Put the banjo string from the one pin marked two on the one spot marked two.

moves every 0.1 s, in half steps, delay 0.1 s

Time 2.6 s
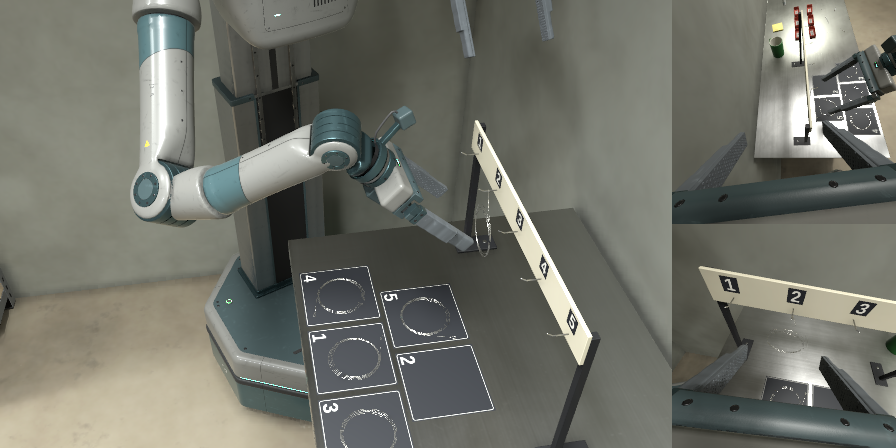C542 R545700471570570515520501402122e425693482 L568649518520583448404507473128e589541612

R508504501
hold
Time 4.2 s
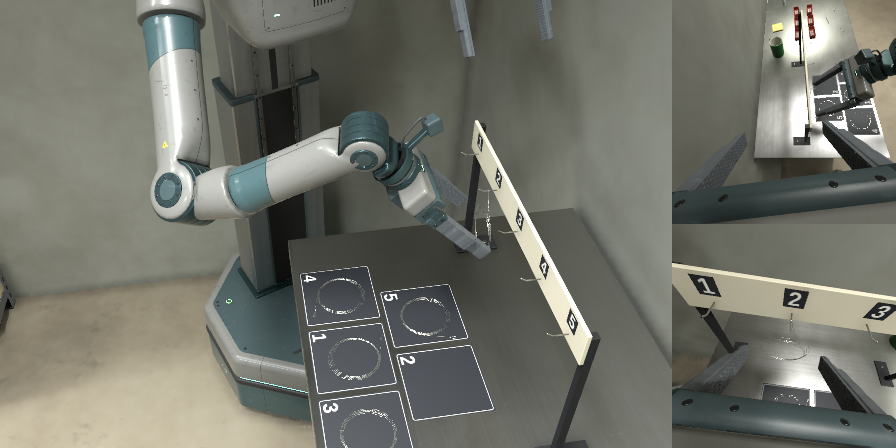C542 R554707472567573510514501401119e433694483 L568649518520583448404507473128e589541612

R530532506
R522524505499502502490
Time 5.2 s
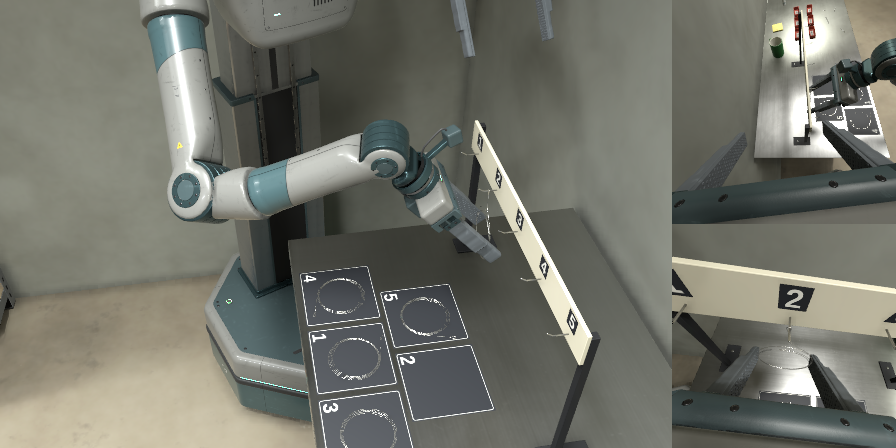C542 R559712472566575507512500401084e439696486 L568649518520583448404507473128e589541612

hold
R500494494
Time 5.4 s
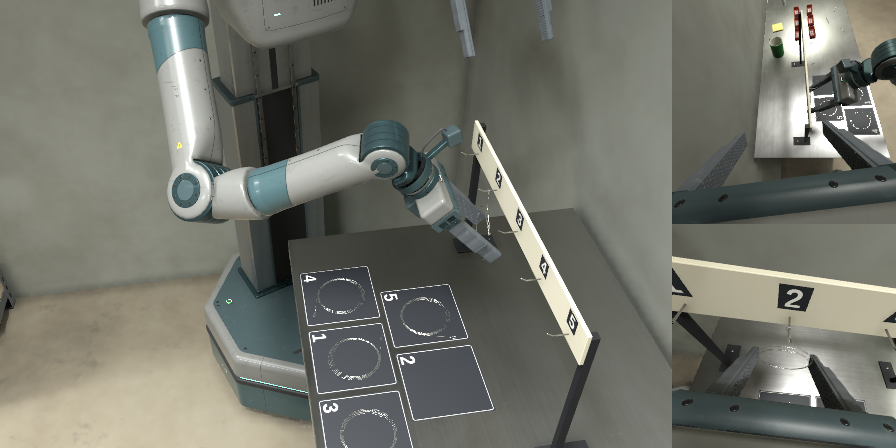C542 R559712472566575507512500401084e439696486 L568649518520583448404507473128e589541612

R500488487
R499482477
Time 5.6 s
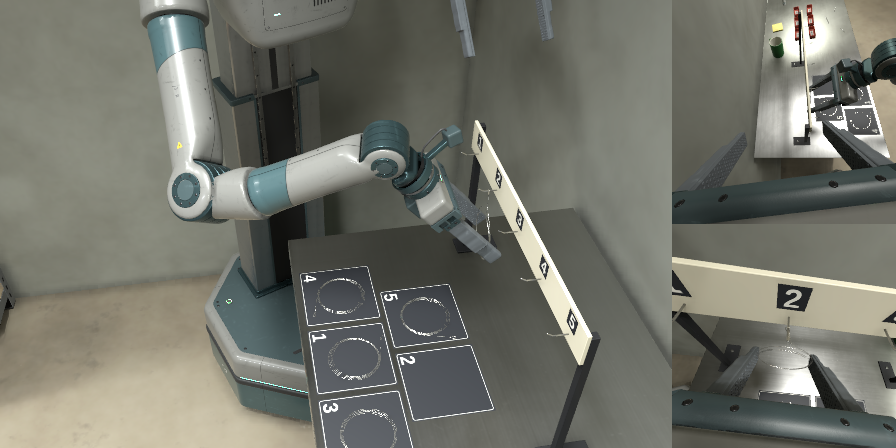C542 R559712472566575507512500401084e439695486 L568649518520583448404507473128e589541612

R499478472501500498494
R496476467
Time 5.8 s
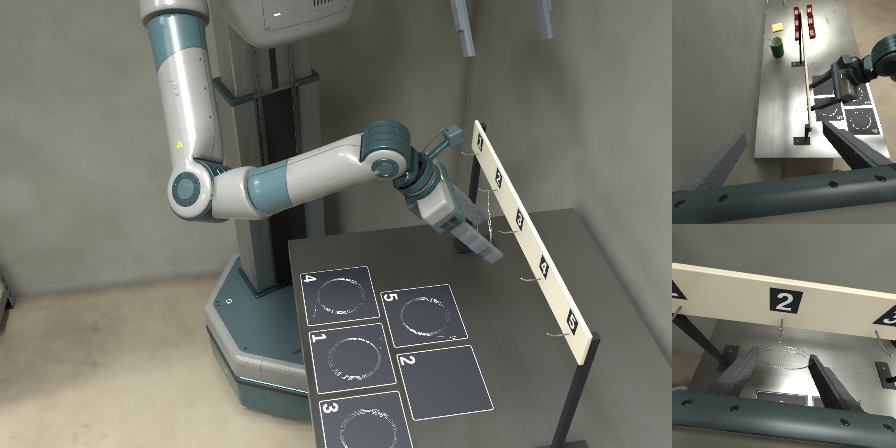C542 R560711469566575507512499401084e439694485 L568649518520583448404507473128e589541612

R494474468500500500496
R491472470
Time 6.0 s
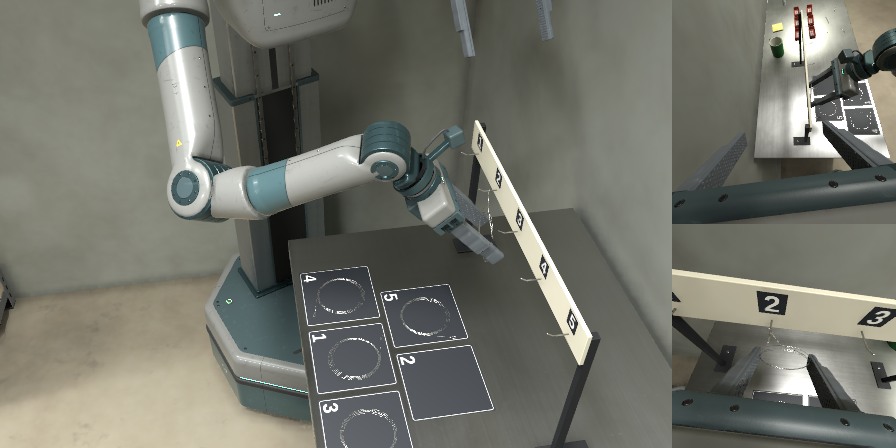C542 R559709467567574508512500401075e439693484 L568649518520583448404507473128e589541612

R488470473
R484470478
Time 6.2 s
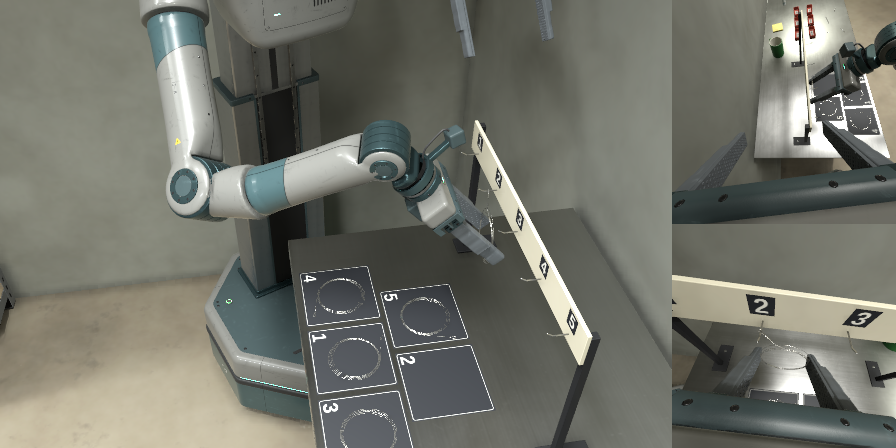C542 R559707464566575508512500401075e440691482 L568649518520583448404507473128e589541612

R478472484
R470474488
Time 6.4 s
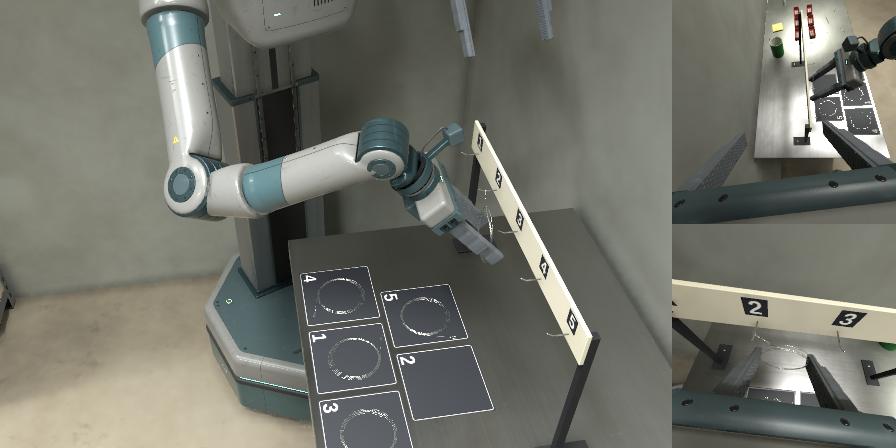C542 R558705463566575508512500401075e439689481 L568649518520583448404507473128e589541612

R465478491
R461482491
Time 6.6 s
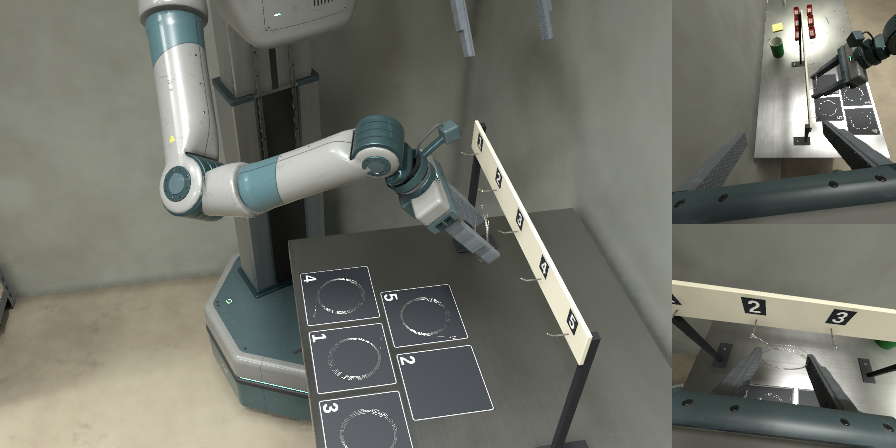C542 R555703461566575507512500401075e438688480 L568649518520583448404507473128e589541612

R462488494
R473492498
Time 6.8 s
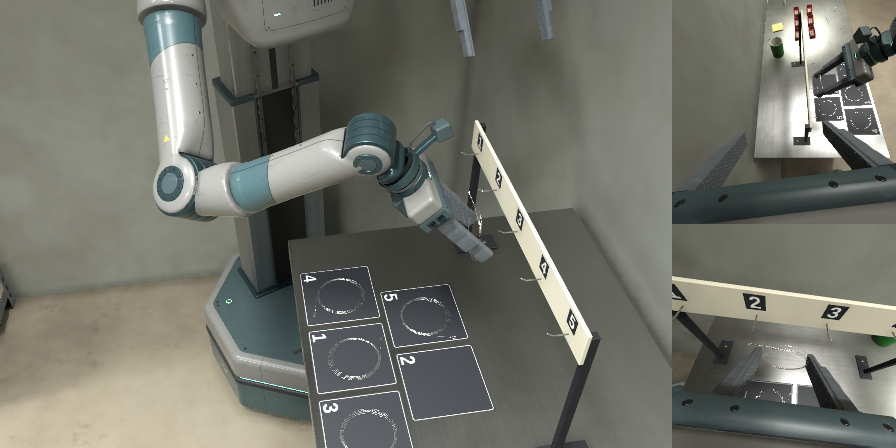C542 R552701460566575507511499401075e436688479 L568649518520583448404507473128e589541612

hold
hold
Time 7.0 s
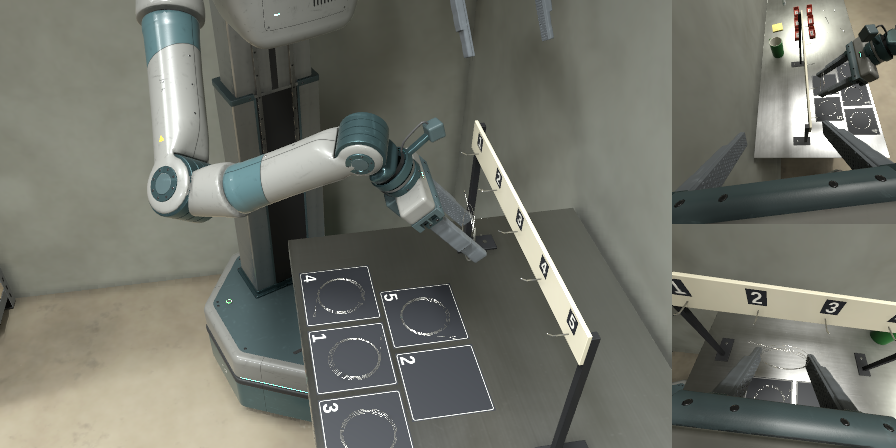C542 R550701460566575507512500401075e433688479 L568649518520583448404507473128e589541612

R497498501
hold
